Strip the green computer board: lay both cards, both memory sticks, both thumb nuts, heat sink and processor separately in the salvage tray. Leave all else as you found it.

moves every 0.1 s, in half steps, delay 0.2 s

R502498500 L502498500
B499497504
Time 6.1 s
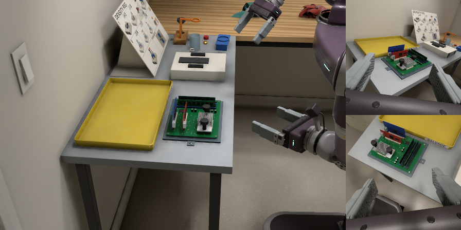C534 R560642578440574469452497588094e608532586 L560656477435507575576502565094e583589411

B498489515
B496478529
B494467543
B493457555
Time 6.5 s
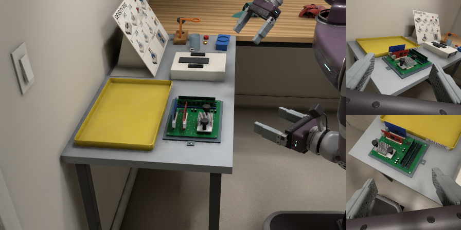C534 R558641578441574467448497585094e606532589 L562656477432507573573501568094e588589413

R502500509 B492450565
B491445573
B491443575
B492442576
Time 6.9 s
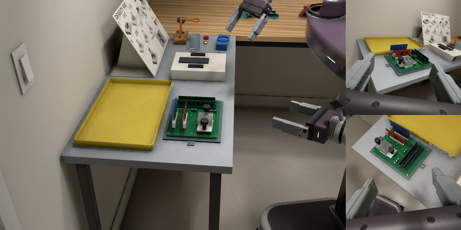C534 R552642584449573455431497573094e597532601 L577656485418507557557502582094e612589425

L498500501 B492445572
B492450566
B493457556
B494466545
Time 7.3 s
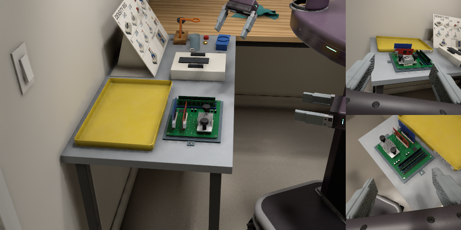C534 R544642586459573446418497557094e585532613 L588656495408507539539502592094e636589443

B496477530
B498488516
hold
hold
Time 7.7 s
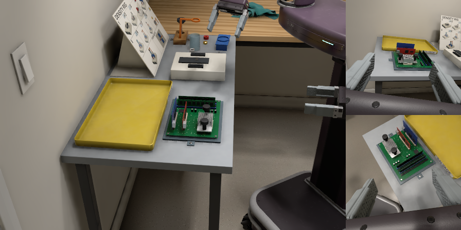C534 R541642587464573443414497551094e579532617 L592656500405507532532502595094e646589454

hold
hold
hold
R481502485498494500500
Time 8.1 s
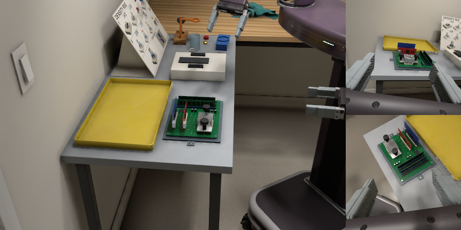C534 R541642586463574443414497551094e578532617 L592656499406507532532502595094e646589454

R460504462496490501460
R440504441494484501460
R427504427492480500460
R420506422491478502466
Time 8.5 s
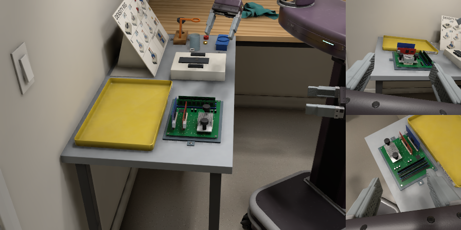C534 R534643579468572439411498545054e572534614 L592656499406507532532502595094e645589454

R420506422491478502500
R422506422491480502500
R420506422489480502500
R421504424489480504500
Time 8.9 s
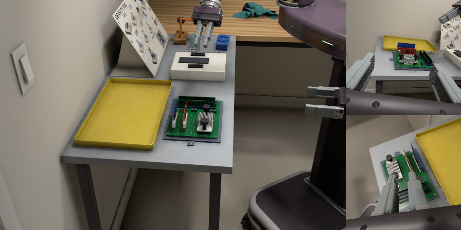C534 R517645562478569431405500530020e558542607 L592656499406507532532502595094e645589454

R426504429491480504500
R439502443493484503500
R456502459493488503500
R478498478
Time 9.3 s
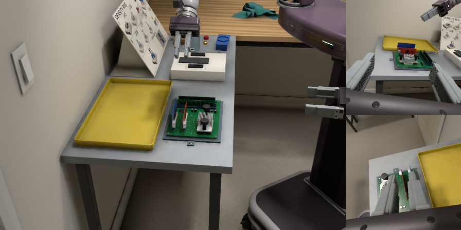C534 R501646547488564424401501516020e547552600 L592656499406507532532502595094e646589454

hold
hold
hold
R500500502500500500500
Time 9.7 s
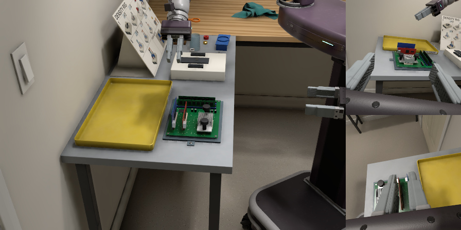C534 R498646545489563423401500514020e545554599 L592656499406507532532502595094e646589454

hold
R501502502 L501502502
R501512502e498512500 L501512502e500514500
R501526502e498526500 L502526500e498528500
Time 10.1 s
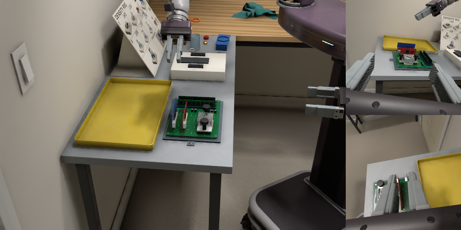C534 R498647545489563423401500514020e545554599 L592657499406507532532502595094e646589454

R501540502e496540499 L502540500e498542500
R501542502e498542500 L500542502e498544500
R501542502e498542500 L501542502e498544500
R501534502e500538500 L501536502e500538500
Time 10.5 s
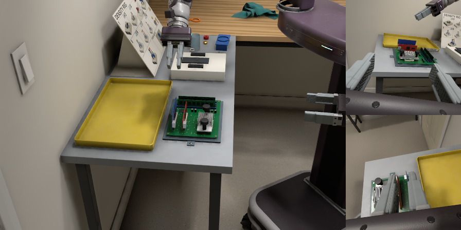C534 R498656545489563423401500514020e544562599 L592665499406507532532502595094e646597453

R501534502e500538500 L501536502e500536500
R502538500e500540500 L501536502e498538500
R500540500e498542500 L501538502e498540500
R500534502e500538500 L502536500e500536502
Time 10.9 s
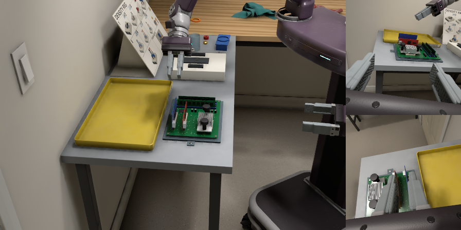C534 R498664545489563423401500514020e544570599 L592674499406507532532502595094e646605453

R501534502e500538500 L502536500e500538502
R503536503e500538500 L501536502e498538500
R501536502e500538500 L501534502e498536500
R500534502e500536500 L500534502e498536500
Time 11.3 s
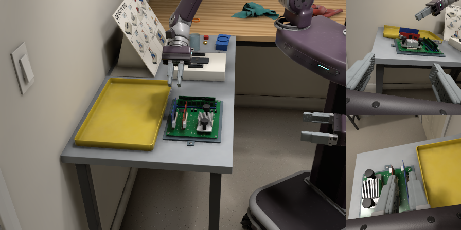C534 R498671545489563423401500514020e544578599 L592681499406507532532502595094e646613453

R502528500e502532500 L500530502e498530501
R502516500e504522501 L501516502e500518502
hold
L502498500
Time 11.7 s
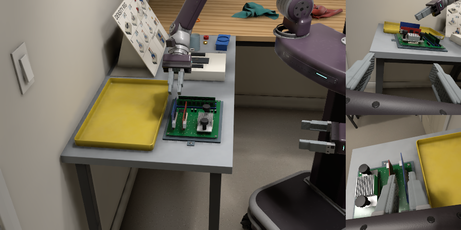C534 R498677544489563423401500514020e545584599 L592687499406507532532501595094e646619454

hold
hold
R500502498
R500516484
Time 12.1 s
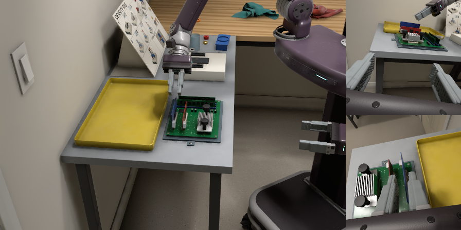C534 R498677545489563423401500514020e545585599 L592687499406507532532502595094e646619454

R497532469
R497540462
R498540467
R500534475
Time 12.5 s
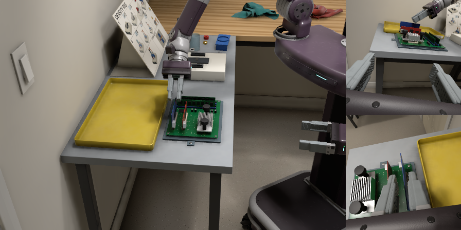C534 R497684538490563423401500513020e543590595 L592687499406507532532502595094e646619454

R500528484
R498520489
R499514494
hold
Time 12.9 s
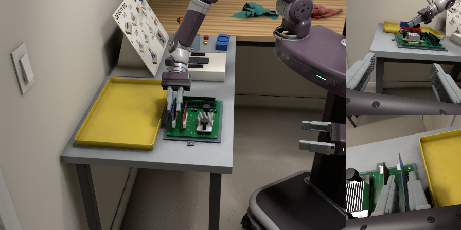C534 R497690534490563423401500513020e541595592 L592687499406507532532502595094e646619454

hold
hold
R501498502500500500480
hold
hold
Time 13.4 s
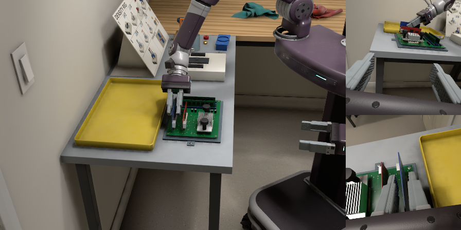C534 R497690534489563423401500514015e541596591 L592687499406507532532502595094e646619454

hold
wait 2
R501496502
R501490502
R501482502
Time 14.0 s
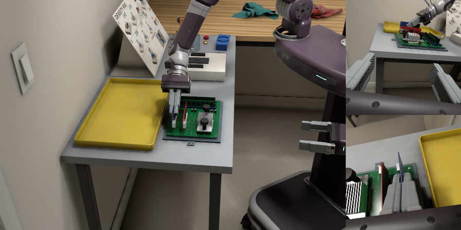C534 R497690534490563423401500513005e541596591 L592687499406507532532502595094e646619454

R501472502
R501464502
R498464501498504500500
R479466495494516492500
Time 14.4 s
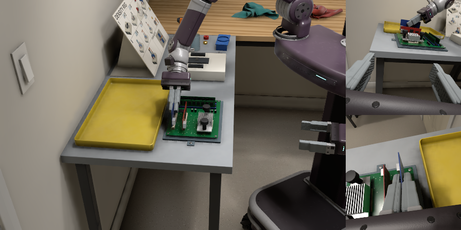C534 R497685534489563423401500514006e542593592 L592687499406507532532502595094e646619454

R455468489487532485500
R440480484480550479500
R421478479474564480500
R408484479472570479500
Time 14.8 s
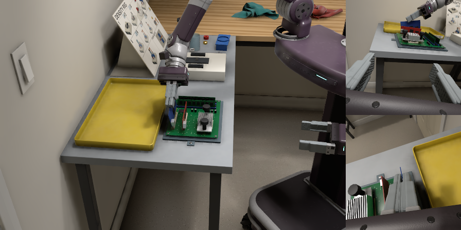C534 R492682533481560422406513532004e542592591 L592687499406507532532502595094e646619454

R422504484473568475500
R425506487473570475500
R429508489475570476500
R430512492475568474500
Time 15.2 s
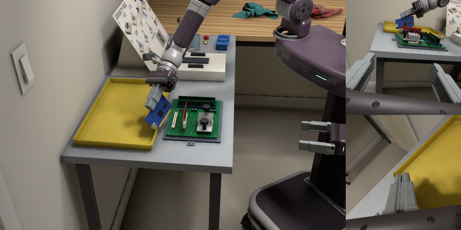C534 R471681528450550429441540570000e541597587 L592687499406507532532502595094e646619454

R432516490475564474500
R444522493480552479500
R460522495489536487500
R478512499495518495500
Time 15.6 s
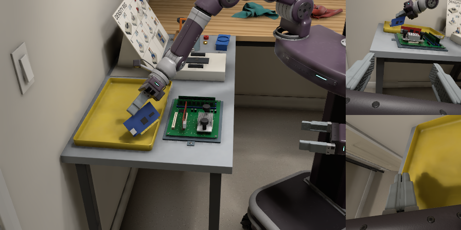C534 R459685526433551445480559578000e541605580 L592687499406507532532502595094e646619454

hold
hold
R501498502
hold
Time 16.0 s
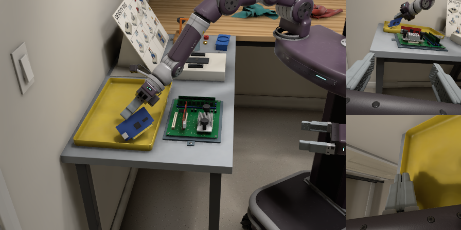C534 R457686526431551448484560579000e541607579 L592687499406507532532502595094e646619454

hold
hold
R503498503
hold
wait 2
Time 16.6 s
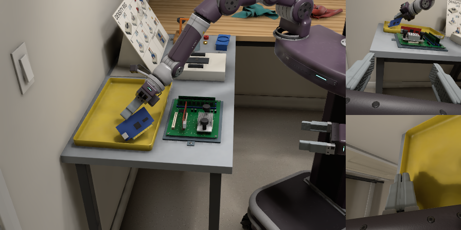C534 R457686526431551448484560579000e541607579 L592687499406507532532502595094e646619454

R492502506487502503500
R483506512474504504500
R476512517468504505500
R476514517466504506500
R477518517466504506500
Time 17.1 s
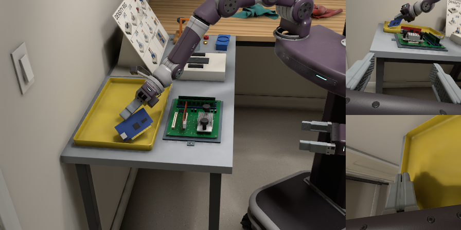C534 R454688527429543444485568572000e538613581 L592687499406507532532502595094e646619454

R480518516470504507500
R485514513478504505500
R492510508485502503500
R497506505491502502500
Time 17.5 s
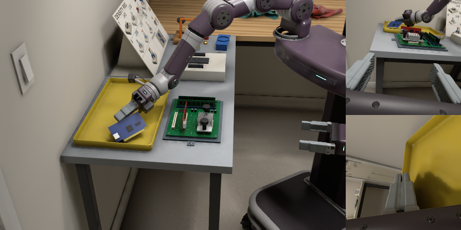C534 R450692530426527438483581555000e536625584 L592687499406507532532502595094e646619454

R501506504498502501534
hold
hold
hold
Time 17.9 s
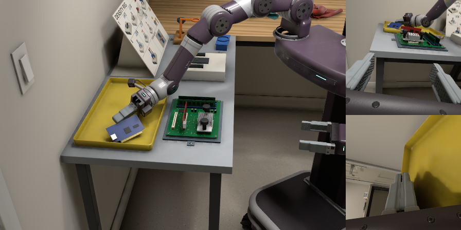C534 R449694531425523438483584552015e535628584 L592687499406507532532502595094e646619454

hold
hold
hold
R506476501500498500500
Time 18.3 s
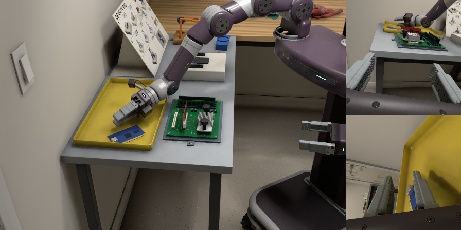C534 R449694531425523438483584552034e535628584 L592687499406507532532502595094e646619454

R518456502503494503500
R545452502517476514500
R572464500533458526486
R586474500540446532500
R592484501542444532500
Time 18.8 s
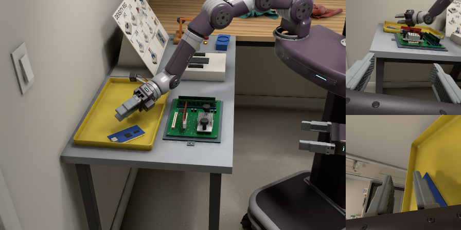C534 R457685531433525430467574558020e536616587 L592687499406507532532502595094e646619454

R594488503542442532500
R596490504542442530500
R595496506542444530500
R595498506542444532500
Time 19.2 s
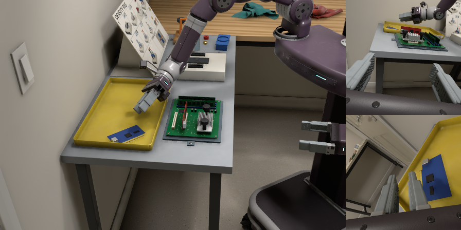C534 R474683531454534418434549557020e539605591 L592687499406507532532502595094e646619454

R595500508540442530500
R590502509539446528500
R582506509535452527500
R572510509530460521500
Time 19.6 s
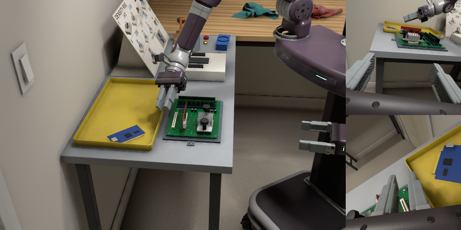C534 R495683532480553418406513532020e544594592 L592687499406507532532502595094e646619454

R548522507518474512500
R526534504
R510536502
R503530503
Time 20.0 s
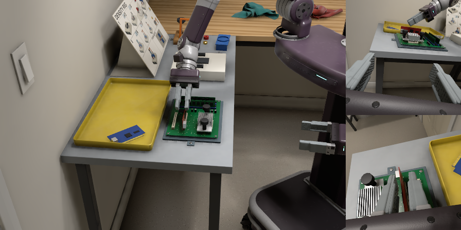C534 R506687533489563423401500514020e546592590 L592687499406507532532502595094e646619454

R501524502
R501516502500500500480
hold
hold
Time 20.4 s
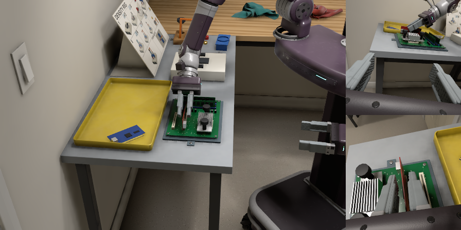C534 R506692533489563423401500514020e544596590 L592687499406507532532502595094e646619454

hold
hold
hold
R500496502
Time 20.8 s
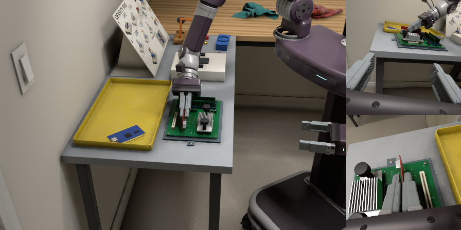C534 R506693533490563423401501513006e544596590 L592687499406507532532502595094e646619454

R500492502
R500484502
R500474502
R499462504
R497462505500504500500
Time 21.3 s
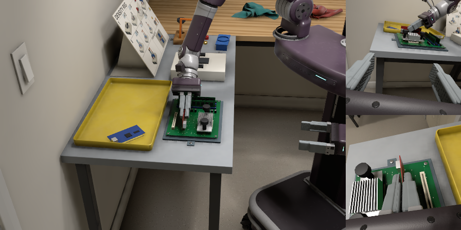C534 R506690533490563423401501514005e545594590 L592687499406507532532502595094e646619454

R473464508497518495500
R448466512492534492500
R430478518485550486500
R416486524481562483500
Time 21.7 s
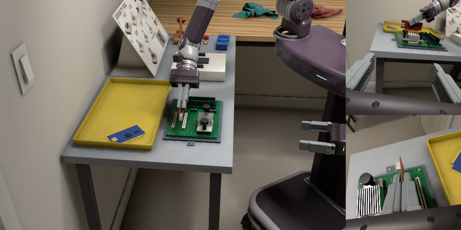C534 R500683534482561423404504526005e547589592 L592687499406507532532502595094e646619454

R412496525482566481500
R414502527482568481500
R413504529482570481500
R413506529482570481500
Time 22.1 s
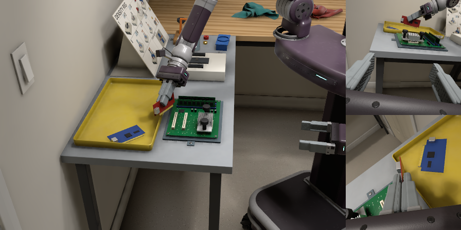C534 R480682540452555431431525568005e545592592 L592687499406507532532502595094e646619454

R415510529484570482500
R419514530484566482500
R436518526487550487500
R455518518492534492500
